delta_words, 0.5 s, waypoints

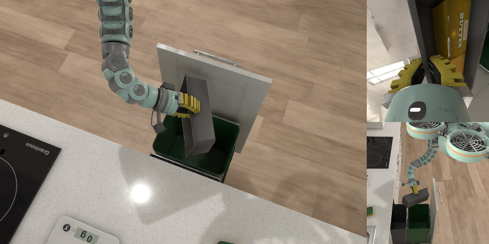R 5 902 418, 87 50 -5, -50 86 -7, 2. Camera 1775, -3 92 39, 100 3 0

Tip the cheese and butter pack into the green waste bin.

R left 1 down 45 near 1 tipaway 0 close 2
